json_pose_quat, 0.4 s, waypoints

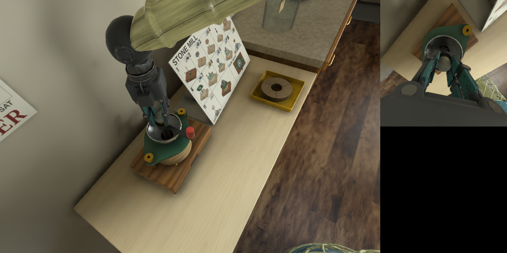R 847 -25 228, 0 0 -100, -82 -58 0, 27. Camera 526 183 675, 41 -41 -82, -80 -58 -12
{"arm": {"position": [0.847, -0.025, 0.228], "rotation": [0.001, 0.889, -0.459, -0.002], "gripper": 0.027}}

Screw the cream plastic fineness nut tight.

{"arm": {"rotation": [0.003, 0.810, -0.586, 0.000], "gripper": 0.000}}
